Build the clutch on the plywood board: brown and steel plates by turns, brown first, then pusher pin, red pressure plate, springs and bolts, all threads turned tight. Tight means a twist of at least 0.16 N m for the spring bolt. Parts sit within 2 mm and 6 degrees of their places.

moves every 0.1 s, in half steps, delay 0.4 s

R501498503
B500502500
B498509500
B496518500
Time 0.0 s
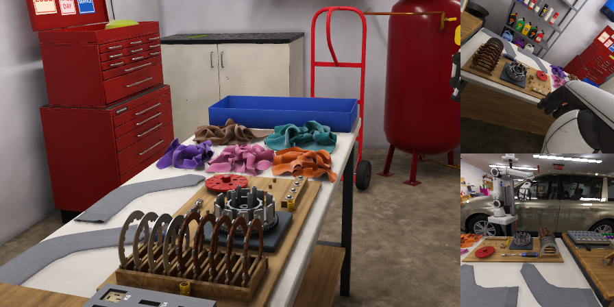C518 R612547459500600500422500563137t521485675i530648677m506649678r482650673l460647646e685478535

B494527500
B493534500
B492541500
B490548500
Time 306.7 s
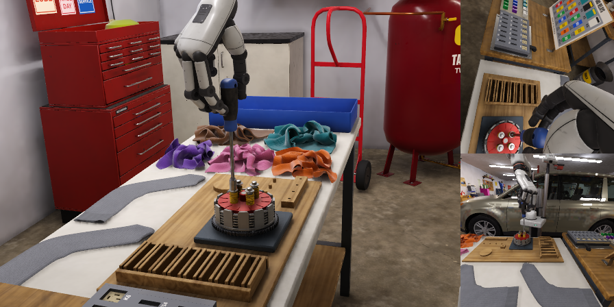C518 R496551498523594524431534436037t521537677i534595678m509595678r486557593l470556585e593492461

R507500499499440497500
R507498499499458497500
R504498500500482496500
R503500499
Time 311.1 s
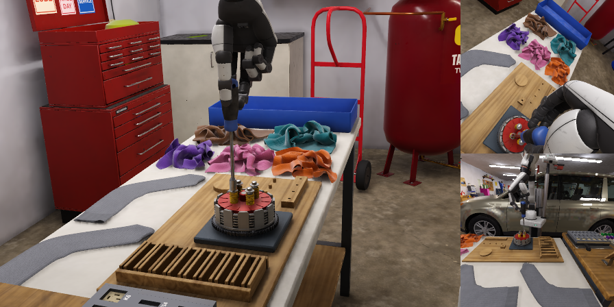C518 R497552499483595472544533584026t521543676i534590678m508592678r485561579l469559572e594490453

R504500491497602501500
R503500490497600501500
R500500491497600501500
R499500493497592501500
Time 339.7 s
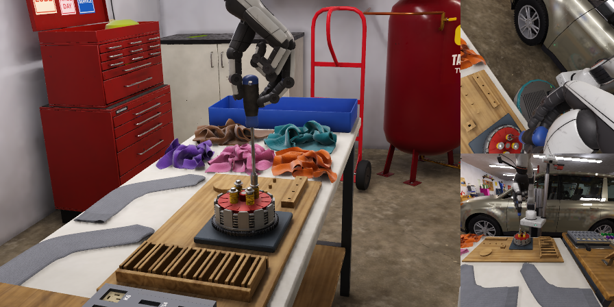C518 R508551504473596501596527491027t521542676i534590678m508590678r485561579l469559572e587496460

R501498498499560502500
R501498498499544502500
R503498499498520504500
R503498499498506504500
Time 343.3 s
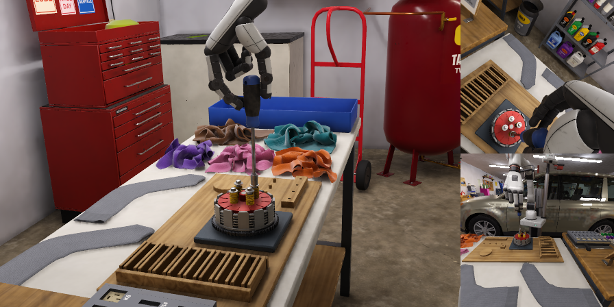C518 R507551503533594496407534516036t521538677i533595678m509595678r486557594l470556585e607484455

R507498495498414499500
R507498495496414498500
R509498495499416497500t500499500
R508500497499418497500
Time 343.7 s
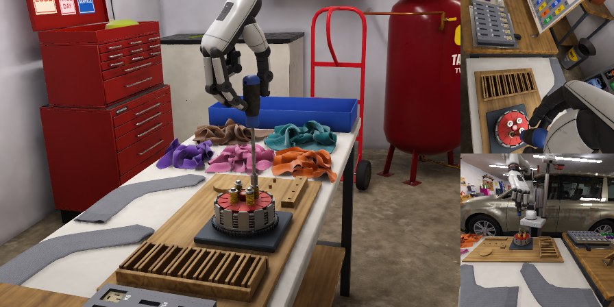C518 R507551503527594519420533450036t521538677i533595678m509595678r486557594l470556585e602487459

R508500497497420496500
R507500499497432496500
R506498501499452497500
R504498500499474497500
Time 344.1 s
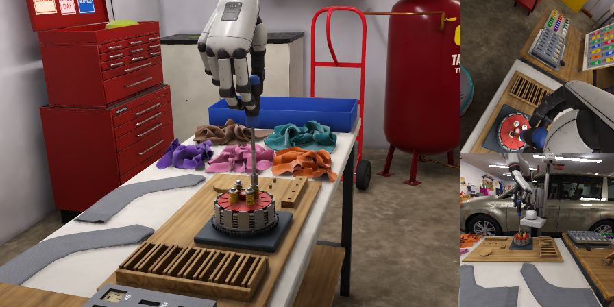C518 R508551503510594533467534412036t521538677i533595678m509595678r486557594l470556585e596491462

hold
hold
hold
R503498499501500498500t501504500i500497500m500497500
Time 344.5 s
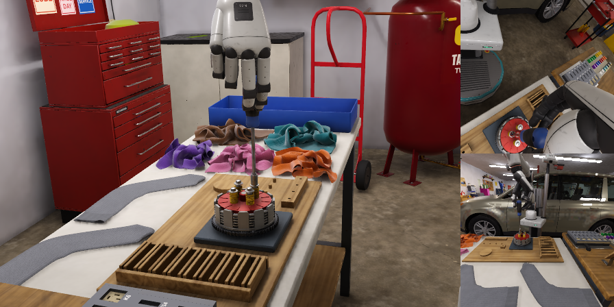C518 R508551503495594534508534406037t521537677i533595678m509595678r486557594l470556585e593492463

Rt501505500i500495500m500495500
Rt500505500m500495500
R503500499501504498500t500499500i500499500m500495500
R501500498501524498500t500505498i500498499m500499499r500500499
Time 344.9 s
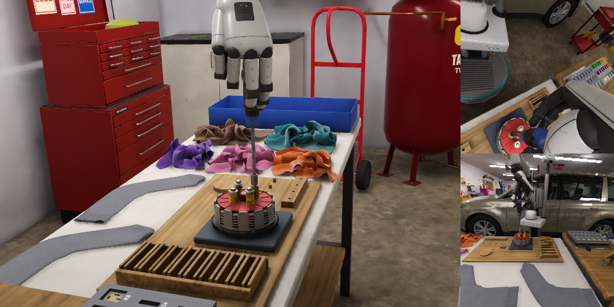C518 R508551503495594533511533406037t521537677i533595678m509595678r486557594l470556585e592493463

R499498497500544500500t501513497i500495499m499496498r500501496l500500497
R498498499502562501500t502519495i499493498m499494497r500500496l501500496
R497498501501576503500t502518495i499491498m499492497r500500496l501501496
R497498505501582503500m500492497r499500496l501501496
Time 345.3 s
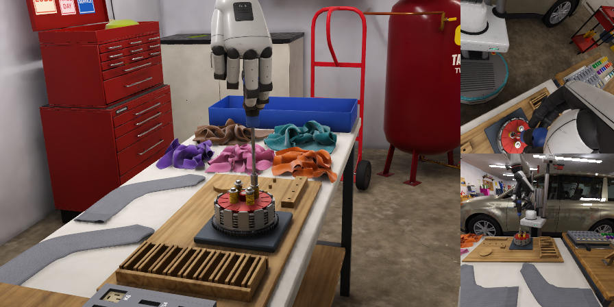C518 R508551503498594534508534406031t521539677i533592678m509590678r486557594l470556585e591493463

R498498508501584503500i498490497r499500496
R497498505503586504500r500501496l500501497
R499498506505586504500r500501496l500501497
R501498507505584504500
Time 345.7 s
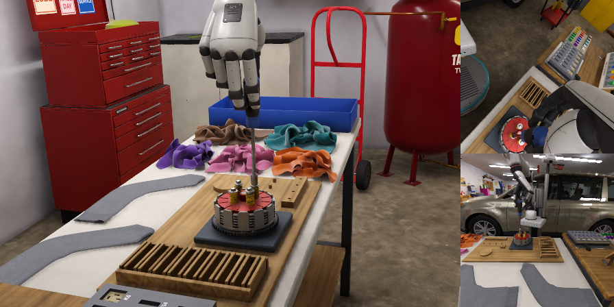C518 R507551502515594531463534414027t521543676i534591678m508590678r486557589l470556580e595491462

R503498508503586504500r500501496l500501497
R503496508503586504500
R503496508504584502500
R505498509504586502500r499502498l500501498
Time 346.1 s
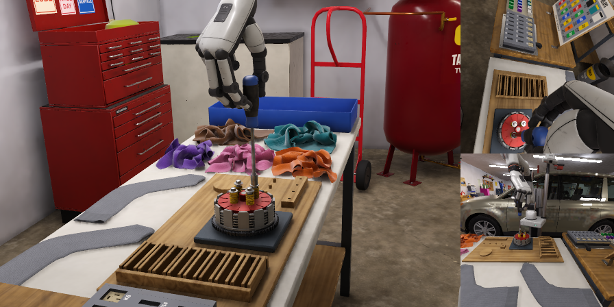C518 R507551503530594518422535449027t521543676i534591678m508590677r486558585l470557576e600488460

R505498507504586502500
R506498505502586501500
R508498506503586499500
R509498504503588499500
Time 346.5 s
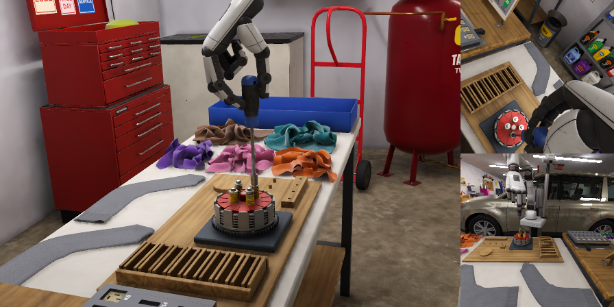C518 R507551503534594495407534515027t521543676i534591678m509590677r486558581l469559573e607484455

R510498503501590498500
R510498503501594498500
R510498503501598498500t504517496r500501499
R511498501499602497500
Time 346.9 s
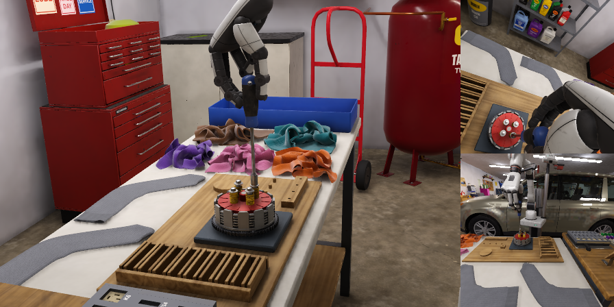C518 R507551504525594478430533563027t520543676i534591678m509590677r486560580l469559572e610483453

R512498499499604497500
R511498496500602496500
R510498494499604497500
R508498493497602496500
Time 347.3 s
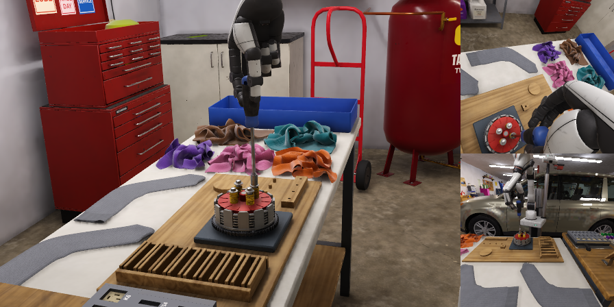C518 R508551504500594467498533594026t521543676i534591678m509590678r486560579l469559572e608483451

R508498493497602496500
R506500492496602498500
R506500492497602501500
R503498493498602499500
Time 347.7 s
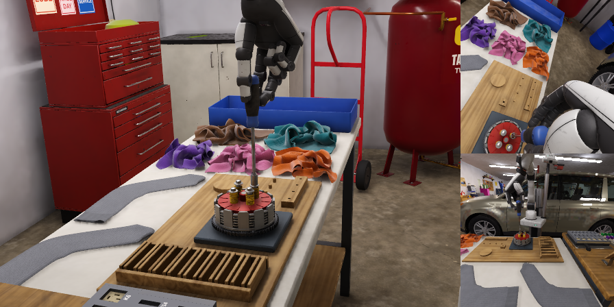C518 R508551504478594475559533574027t522543676i534592678m509590678r486561579l469559572e602486453

R502498492496602500500
R500500491497602501500
R502498492497596501500
R499498493496586503500
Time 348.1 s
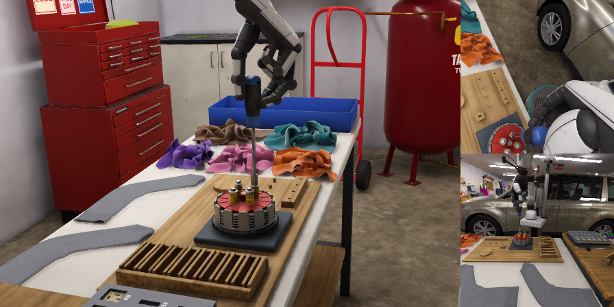C518 R508551503467594501594533502027t522543676i534592678m509590678r486561579l469559572e592491457

R499498497498572504500
R501498498499556502500
R501498498499532502500t502516496i498489497
R502498501498510504500
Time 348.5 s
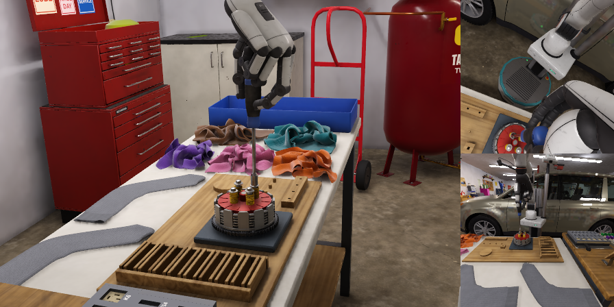C518 R508551503475594521575533443026t522543676i534592678m509590678r486561579l469559572e589494461

hold
hold
R502498501t501513497i498491498m500494498
R502498501501496503500t501505499i499497499m500498499
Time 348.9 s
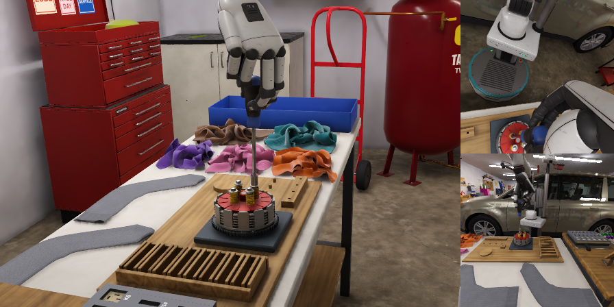C518 R508551503486594530545533417026t522543676i534592678m509590678r486561579l469559572e589495462

R504498502501476503500t500499500i500501500m500501500
R505498503502454501500
R507498503500434500500t500499500i500502500m500502500
R507500503500418500500t500498500i500502500m500503500
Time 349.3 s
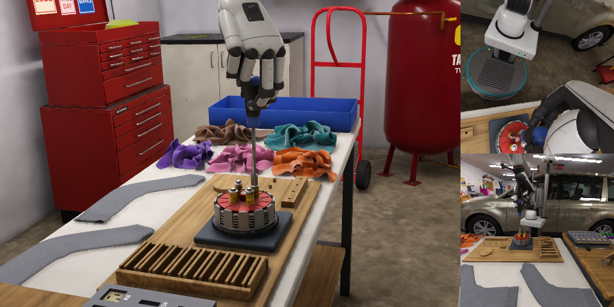C518 R508551503484594529544533417027t521543676i534592678m509590678r486561579l469559572e590494462

R506500505503408499500i500502500
R505498507503400499500m500502500
R503498508503396499500t500499500r500499501l500499501
R502498510504398497500t500499500i500499500m500501500r500500504l501498505
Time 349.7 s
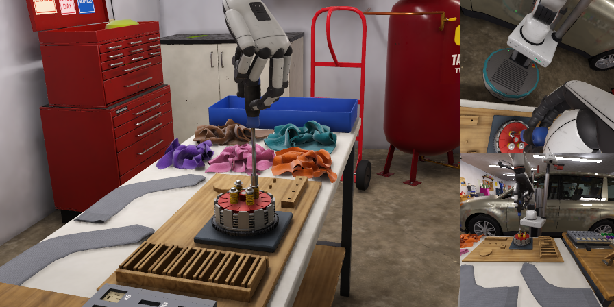C518 R508551503473594521573534440031t521541677i534594678m508592678r486561579l469559572e591493460

R501498507504396497500r500498505
R499498506501396498500t500499500r500498509l501498508
R499496506503398499500r500499506l500499505
R497496507503398499500i500501500r500500505l500500504
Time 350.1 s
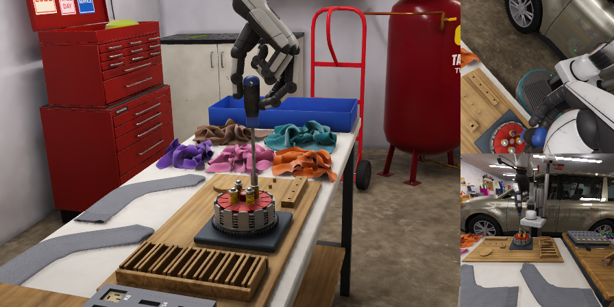C518 R508551503465594497594535507035t521539677i534595678m508594678r486560580l468559572e595490456

R496496503502398501500r500500503l501500502
R496498503501396503500r500500503l501500502
R496496500503398504500r500500503l501500502
R496496500503398504500r500499502l500499502
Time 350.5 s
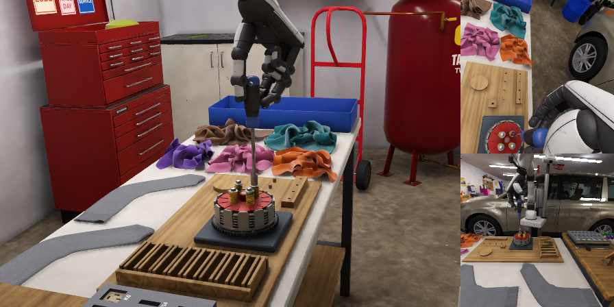C518 R508552504479594474561533572035t521538676i534594678m508595678r486558589l469556581e601486453

R496496498501402503500
R496496498501404503500r500499501
R495496496500408504500
R497496496500414504500l501500500
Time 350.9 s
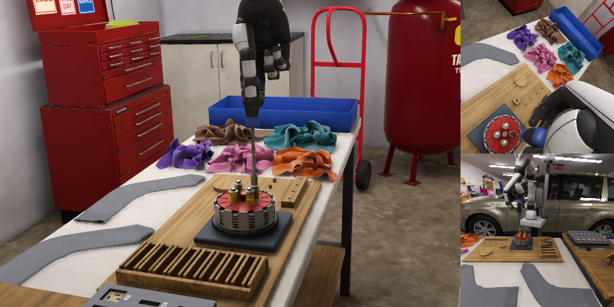C518 R508552503505594467492534594036t521538676i534595678m508595678r486558593l470556583e607484452

R500496496500414504500
R501498494498416504500
R501498494498416504500
R501500494499416502500
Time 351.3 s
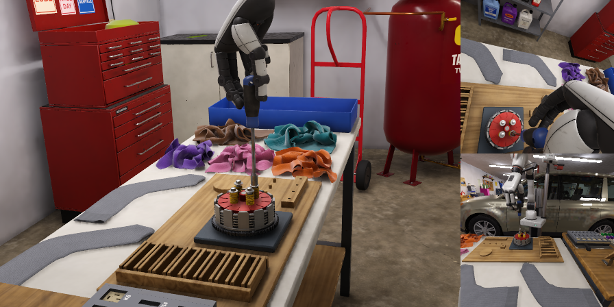C518 R507551503526594478432534565036t521538676i534595678m508595678r486557594l469555584e609483453

R503498495499416502500
R505498494497414501500
R505498494497414501500
R505498494498414499500
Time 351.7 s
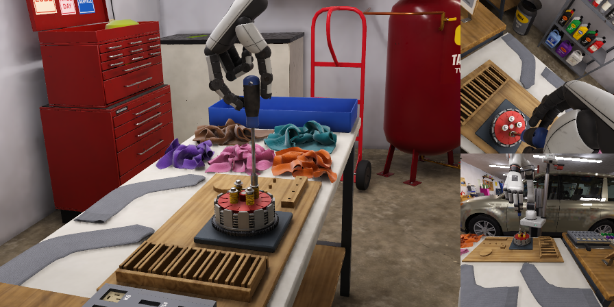C518 R507551503534594498406534511036t521538676i534595678m508595678r486557594l470555584e607484455

R507498495498414499500
R506498496498416499500
R508500497498414499500
R508500497499416497500
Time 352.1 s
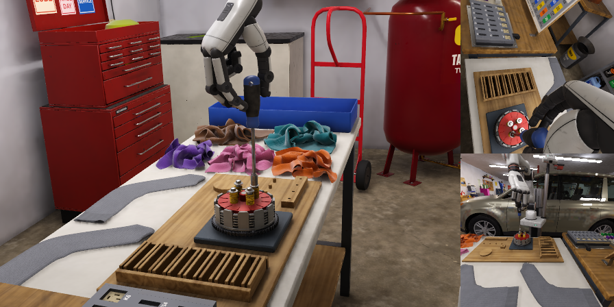C518 R507551503528594519420533451036t521538676i534595678m508595678r486557594l470555584e602487459

R510500498500420496500
R508498497498432495500
R507500499497448496500
R504500500499472497500
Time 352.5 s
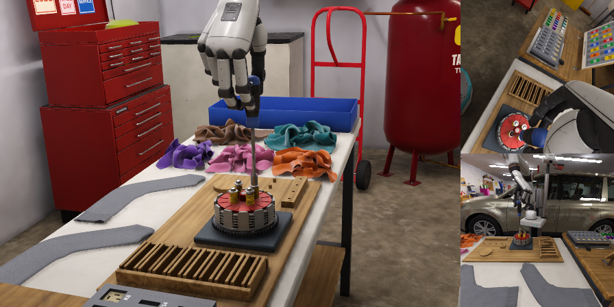C518 R507551503512594531459534415036t521538676i534595678m508595678r486557594l470555584e597490461

hold
hold
Rt500502500i500497500m500498500
R503498499501500498500t500505500i500495500m500495500
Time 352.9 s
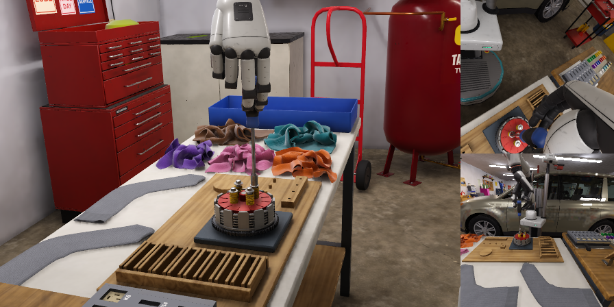C518 R508551503495594533507534406036t521538676i534595678m508595678r486557594l470555584e593492463

R503498499501500498500i500495500
R500498500501504498500t500504500i500495500m500495500
R500498500501522498500t500499500i499500500m500495500
R498500499501544498500m500495500
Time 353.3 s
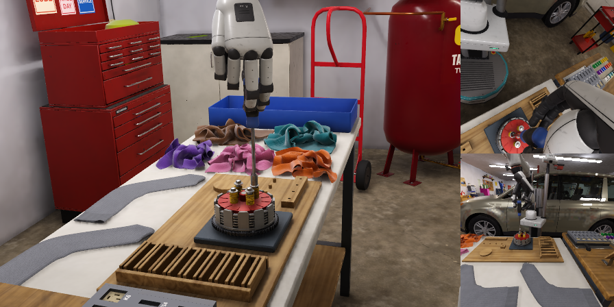C518 R508551503496594533511534406033t521539676i534594678m508594678r486557594l470555584e592493463

R497500501500564500500t501506499i499496499m500499499r500500499
R496498503501576503500t501515496i500492498m500498498r500501496l500501497
R498498504501582503500t502522494i499490497m500495497r500500496l501500496
R498498504501584503500i499490497m500493497r500500496l501501496
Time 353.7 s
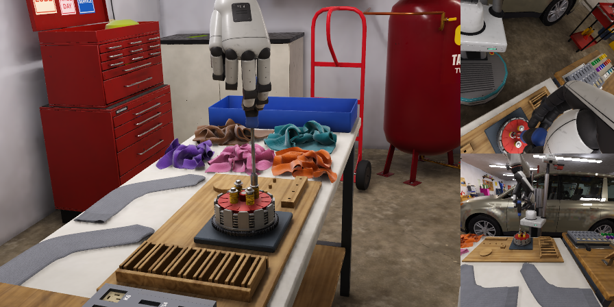C518 R508551503499594534505534406028t521541677i534591678m508589678r486557594l470555584e591494463

R497498505503584504500m500492497r500500496l501501496
R499498506505584504500r500500496
R501498507505586504500r500501496l500501497
R503498508503588504500t503519495r500501496l500501497
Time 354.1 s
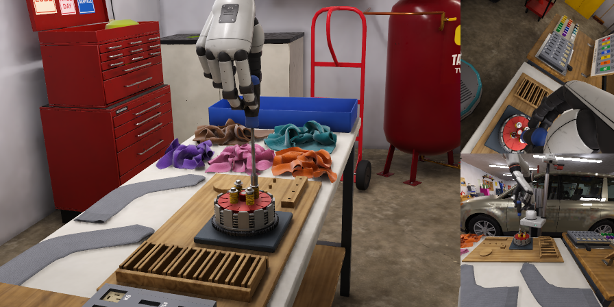C518 R507552503521594528449535421026t521543676i534590678m509589677r486557590l470556581e596491462

R503498508503586504500
R503498508504586502500r499501496l500501497
R505498507504584502500
R505498507504586502500
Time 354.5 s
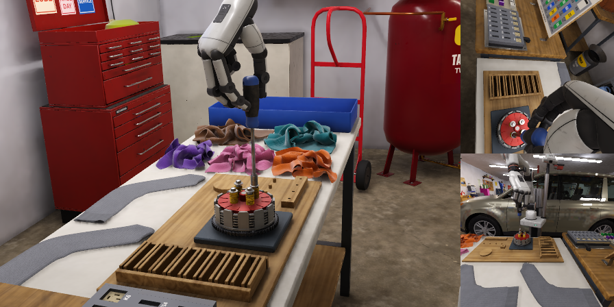C518 R507552503533594511412535469025t521543676i534590678m509589677r486558585l470557577e603486458

R508498506504586502500r500502498l500501499
R508498506503586499500
R509498504503586499500
R509498504503592499500
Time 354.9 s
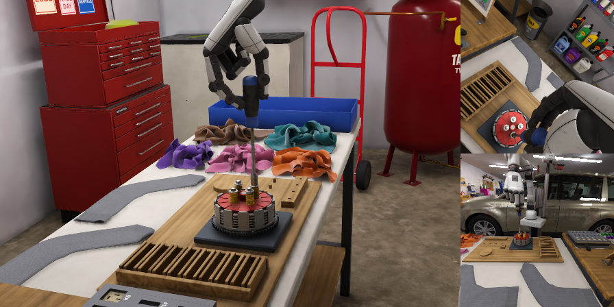C518 R507552504532594489411534530025t521543676i534590678m509589677r486558581l469559573e608484454

R512498503501594498500
R511498501501598498500
R511498501500600496500
R510498498499602497500
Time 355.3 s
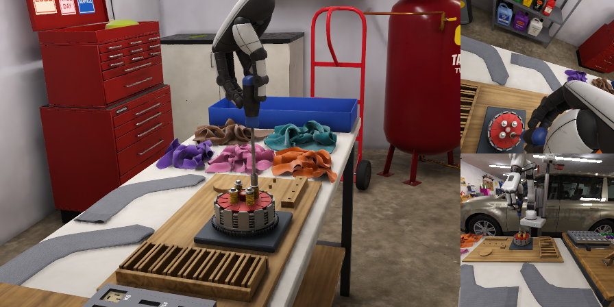C518 R507552504520594474441533574025t521543676i534590678m509589677r486560580l469560573e610483452

R511498496499604497500
R512498495499600497500
R510498494497602496500t504518495i498489497r499501499
R508498493497602496500
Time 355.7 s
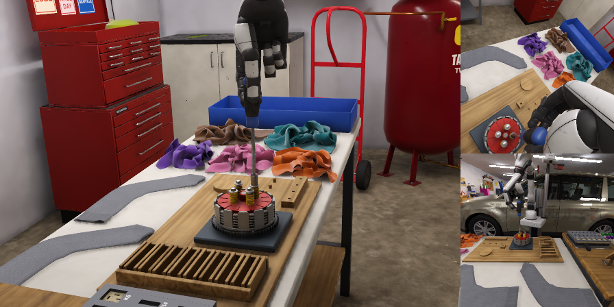C518 R508552504493594468517533593025t521543676i534590678m509589678r486560580l469560573e606484452

R506498492496604498500
R504500491498604499500
R504500491498602499500
R503498490497600501500
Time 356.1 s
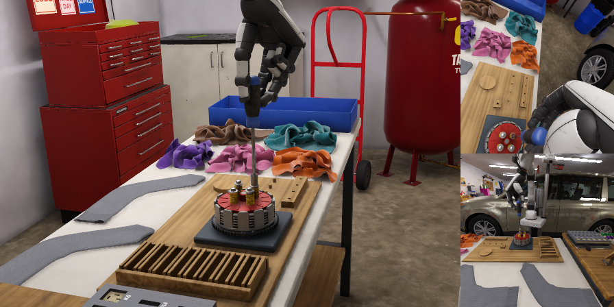C518 R508552504472594482577533554025t521543676i534590678m509589678r486561579l469560573e598488454

R502498492496600503500
R499498493496592503500
R498498495497588501500
R500498496497572501500
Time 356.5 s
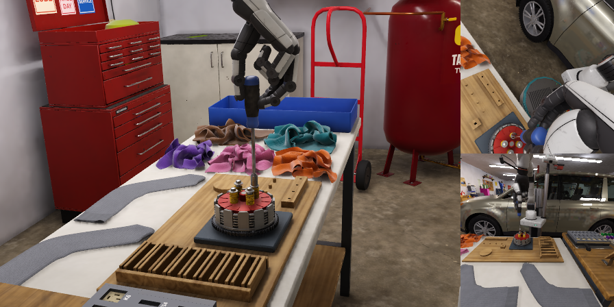C518 R508552503468594504594533492025t522543676i534590678m509589677r485561579l469560573e592491457

R501498498498556504500
R502498501500532504500
R502498501
hold
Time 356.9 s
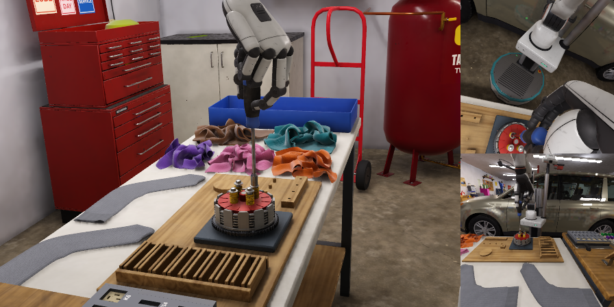C518 R508552503480594526561533428025t522543676i534590678m509589677r485561579l469560573e589495462

R502498501499500502500
hold
hold
Rt503514496i498491497m500493497
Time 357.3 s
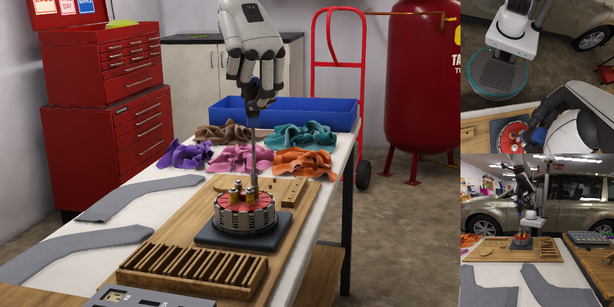C518 R508552503485594530545533417025t522543676i534590678m509589677r485561579l469560573e589494462

R504498502501496503500t501505499i499497499m500498499
R504498502501478503500t500499500i500501500m500501500
R505498503500456500500t500499500i500501500
R507498503500436500500t500499500i500502500m500502500
